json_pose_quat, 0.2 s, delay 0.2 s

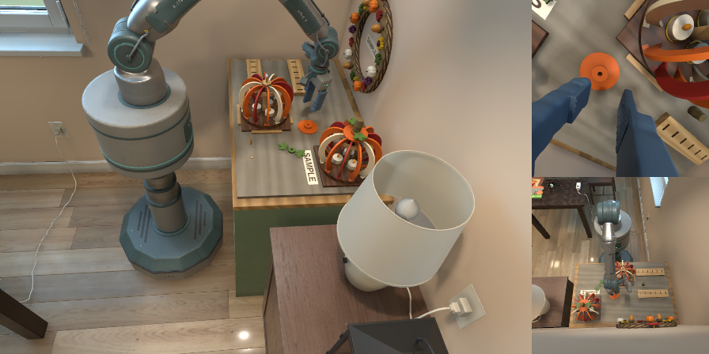R 612 32 948, -6 12 -99, -44 89 13, 38. Base. Camera 321 -987 1755, 10 63 -77, 99 -8 6
{"arm": {"position": [0.612, 0.032, 0.948], "rotation": [0.013, 0.226, -0.972, -0.066], "gripper": 0.038}, "base": [0.000, 0.000, 0.000]}

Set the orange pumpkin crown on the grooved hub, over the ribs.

{"arm": {"position": [0.621, 0.023, 0.880], "rotation": [0.011, 0.203, -0.977, -0.066]}}
